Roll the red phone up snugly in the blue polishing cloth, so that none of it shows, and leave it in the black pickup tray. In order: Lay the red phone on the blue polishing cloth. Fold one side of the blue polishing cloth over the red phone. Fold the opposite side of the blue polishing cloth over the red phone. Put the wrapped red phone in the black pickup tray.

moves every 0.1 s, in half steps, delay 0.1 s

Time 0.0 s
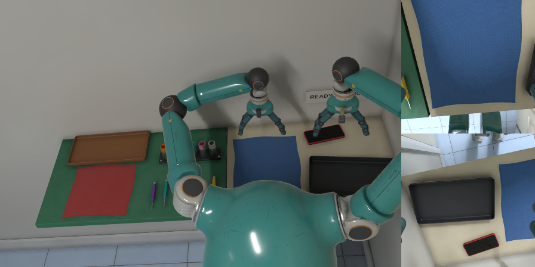C544 R568773517500600500402500519126t500425646i512574647m488574647e610723456 L511807558500600500598500481126t500575645i512426647m488426647e439767556

hold
B500501500
B499505499
B498511498
B497517498
B497521498
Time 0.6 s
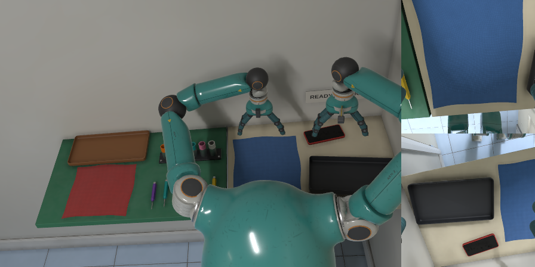C544 R567773516500600500402500519126t500425646i512574647m488574647e608723456 L510807558500600500598500481126t500575645i512426647m488426647e437767556

B496525497
B496529496
B495532496
B494535495
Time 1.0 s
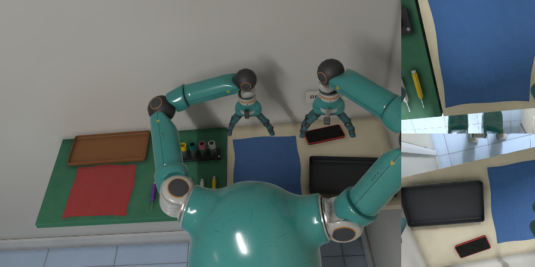C544 R556773516500600500402500520126t500425646i512574647m488574647e597723455 L500807559500600501598500480126t500575645i512426647m488426647e427767557

B494536495
B494537495
B495536495
B495536495
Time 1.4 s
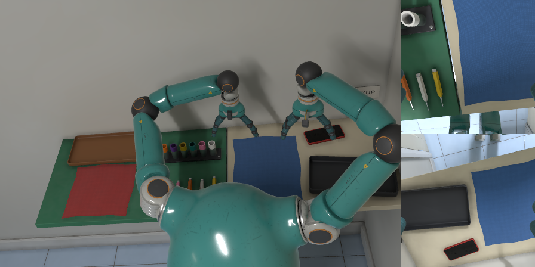C544 R541773516500600500402500521126t500425646i512574647m488574647e582723454 L485807559500600501598500479126t500575645i512426647m488426647e413767559

B495534496
B495532496
B495528496
B496524497
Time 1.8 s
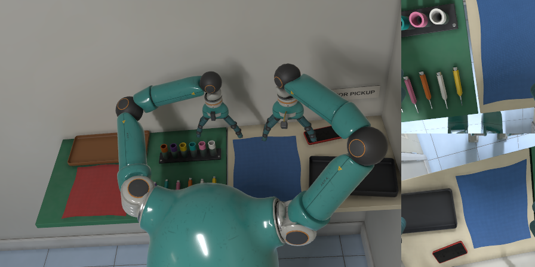C544 R527773517500600500403500522126t500425646i512574647m488574647e567723454 L472807561500600500597500477126t500575645i512426647m488426647e399767561

B497520498
B498515498
B498510498
hold
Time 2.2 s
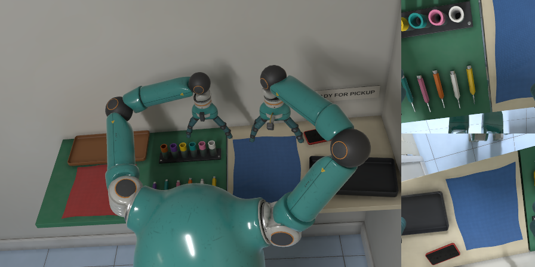C544 R518773517500600500403500523126t500425646i512574647m488574647e558723454 L463807561500600500597500477126t500575645i512426647m488426647e391767562

hold
hold
hold
hold
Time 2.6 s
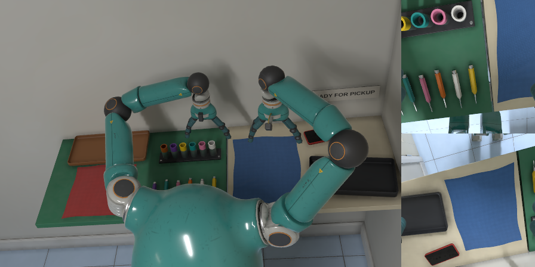C544 R518773516500600500403500523126t500425646i512574647m488574647e557723454 L463807561500600501597500477126t500575645i512426647m488426647e390767562

hold
hold
hold
R510514494500498502500t500506500i500494500m500494500e526516501 L502502498500498502500t500493500i500507500m500507500
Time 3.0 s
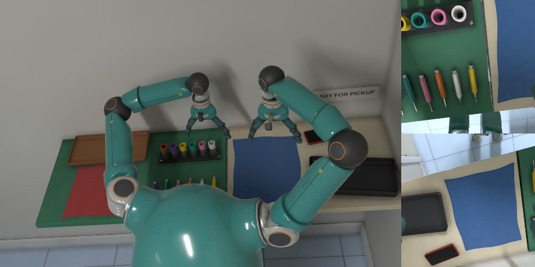C544 R518773516500600500403500523126t500425646i512574647m488574647e557723454 L463807561500600501597500477126t500575645i512426647m488426647e390767562

R522530486500494504500t500512500i500488500m500488500e552536499 L502504494500496504500t500488500i500512500m500512500e506486498
R540548479500488504500t500511500i500489500m500489500e566550491 L504506492500494502500t500489500i500511500m500511500e502482496
R553564471500482502500t500509499i500490499m500490499 L504506490500492500500t500491500i500511500m500511500e500486496
R557574465500476500500t500507500i500489500m500489500 L504510486500488500500t500493500i500511500m500511500e504492498
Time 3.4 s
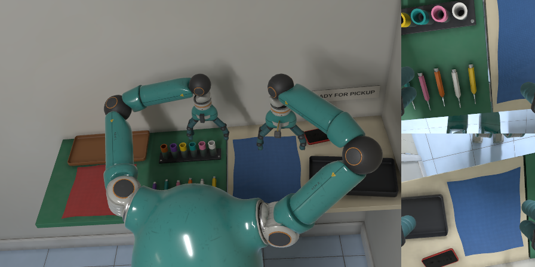C544 R524780513498600500402498517108t500437646i512562647m488562647e566730453 L463808560498600501598502480108t500563646i512438647m488438647e391765561

R559580463500470500500t500506500i500496500m500496500 L504512484500486500500t500494500i500511500m500511500
R563580463500464500500t500506500i500495500m500495500 L506514480500484500500t500494500i500511500m500511500
R563580465500460500500t500497500i500498500m500498500 L508514478500480500500t500494500i500511500m500511500
R561580465500458500500t500502501i500493500m500493500 L508518476500480502500t500493500i500511500m500511500
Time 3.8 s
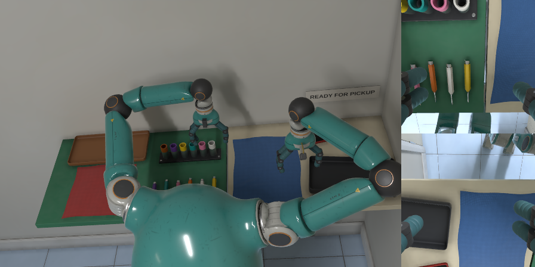C544 R537797505498600500400498494093t500444646i512554647m488554647e583749448 L464810556498600500600502491087t500555646i512451647m488451647e391764561

R561580465500458500500t500502500i500499500m500499500 L508520476500480502500t500492500i500511500m500511500
R561580467498460500500t500503500i500499500m500499500e534646477 L511520474500480500500t500491500i500512500m500512500
R563580471498460498500t500509500i500494500m500494500e513620458 L511520472500480500500t500491500i500512500m500512500
R564582485500458498500t500501500i500499500m500499500e501600456 L509522470500480500500t500491500i500505500m500505500
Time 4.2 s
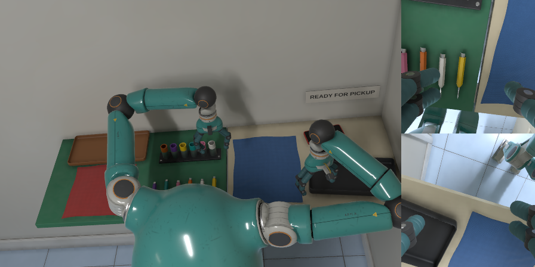C544 R552817498497600499408497460086t500447646i512550647m488550647e595787442 L467815550498600500600502508060t500544646i512467647m488467647e394764562

R562580507500458498500t500500499i500502500m500502500 L509522472498480500500t500491500i500505500m500505500
R555570541500460498500 L509522472498480500500t500489500
R545554569500460498500 L509520474500480500500t500498499i500503499m500503499
R529534575500464498500 L506518478500482500500t500494498i500507498m500507498
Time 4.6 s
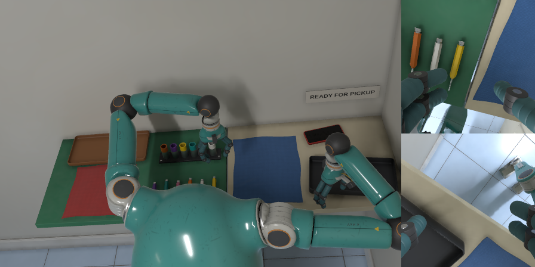C544 R563830503498600499422497437087t500447645i512551647m488551647e594797439 L468819544498600499598502521046t500534646i512471647m488471647e396765562

R515518570502472500500 L506516482500486500500t500498500i500501500m500501500
R509510566502476500500 L506514482500488500500t500491499i500504500m500504500
R507506562502478500500e499456552 L506512482500490500500t500497501i500497501m500497501
R505504558502478500500e501496554 L504510486500490500500i500498500m500498500e506500500
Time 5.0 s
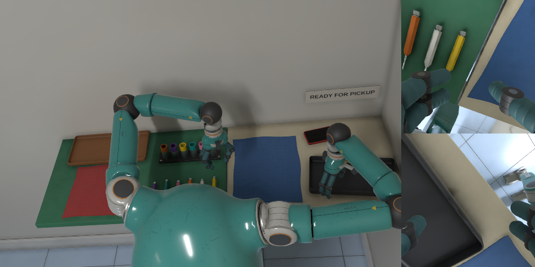C544 R566835517498600498438497422088t500447645i512552647m488552647e595786448 L470822540498600499595502531037t500529645i512475646m488475646e399765562

R503504558502478500500 L504510486500490500500
R503504556502480500500 L506510486500490500500
R505506572500474498500e493544574 L506516480500486500500
R504508594500464498500 L508518476500482500500
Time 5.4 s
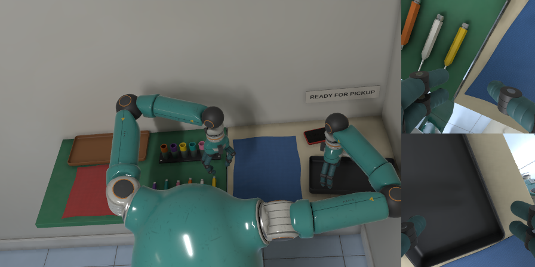C544 R567835530498600498451498413088t500447645i512552647m488552647e595791461 L471825537498600499592502539039t500529646i512472646m488472646e401766562

R504508608500460500500 L509520474500480500500
R504510608502458500500 L509520474500480500500
R506510606502458498500 L508518476500480500500
R506508606502460498500 L508516478500480500500
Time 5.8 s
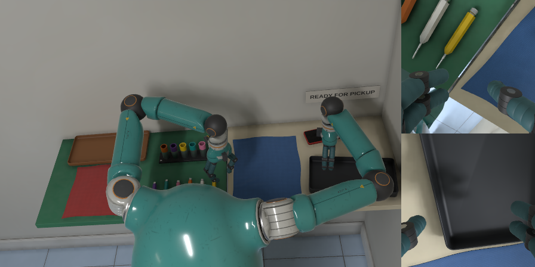C544 R568837552499600498479498402088t500447645i512552647m488552647e590800482 L472829531498600499585502552040t500529646i512472646m488472646e405766562

R506508608502462498500e456480587 L506514482500482500500
R508510606502466500500e450472585 L504512484500484500500
R510506602502472500500e440478583 L504510486500486500500
R508506596502478498500 L504508488500488498500
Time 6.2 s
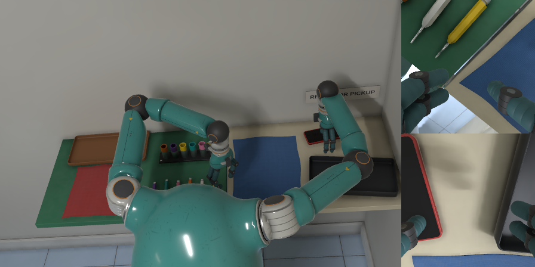C544 R570839575499600497506497400088t500447645i512552647m488552647e580797502 L474832527498600499578502563040t500529646i512472646m488472646e408767562

R506508576502486498500 L502508492500492498500
R505506552502492498500 L502506494500496500500
R503504526502496500500
R502502508502498500500
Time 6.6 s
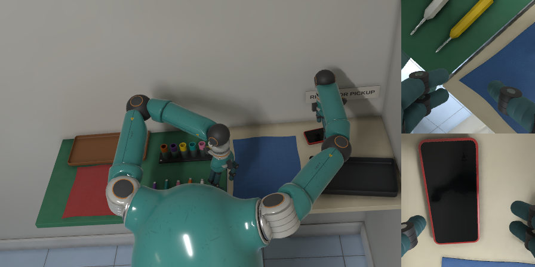C544 R571840590500600497516497401088t500447645i512552647m488552647e566794517 L474833525499600499575502566040t500529646i512472646m488472646e410767562

hold
hold
R500510510
R500522518500502500500
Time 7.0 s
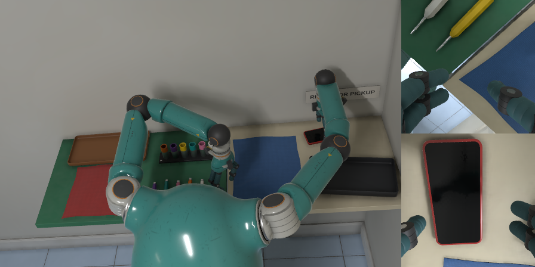C544 R571840590500600498517498401088t500447645i512552647m488552647e566794518 L474833525498600499575502566040t500529646i512472646m488472646e410767562

R500532518
R500538514500502500500
R500536506
R500528502
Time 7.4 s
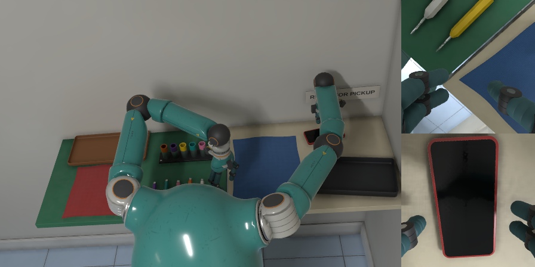C544 R571847594500600498515498401088t500447645i512552647m488552647e561795521 L474833525498600499575502566040t500529646i512472646m488472646e410767562

R500522500
R500518500
R500512500
hold
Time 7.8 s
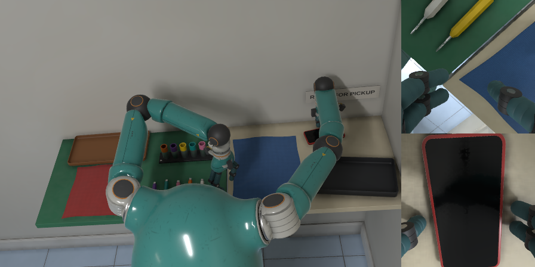C544 R571851594500600498515498401087t500447645i512552647m488552647e561797521 L474833525499600499575502566040t500529646i512472646m488472646e410767562

hold
Rt500505501i500496500m500496500
Rt500513501i500489500m500489500
Rt500512500i500489500m500489500
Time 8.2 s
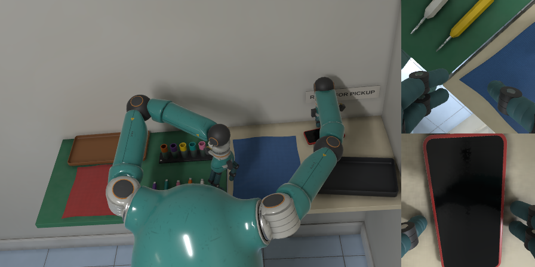C544 R571851594500600499515499401084t500449645i512550647m488550647e561798521 L474833525499600499575502566040t500529646i512472646m488472646e410767562

Ri500489500m500489500
Rt500507500i500502500m500502500
Rt500497500i500499500m500499500
Rt500502500i500495499m500496499
Rt500507500i500490499m500490499
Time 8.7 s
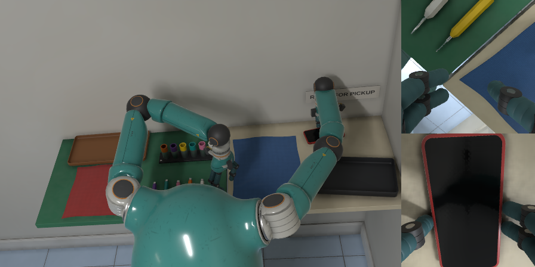C544 R571851594500600499515499401071t500455645i512543647m488542647e561798521 L474833525499600499575502566040t500529646i512472646m488472646e410767562

Rt500509500
Rt500514499i500489499m500489499
Rt500513499
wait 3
R502496498
R500480498
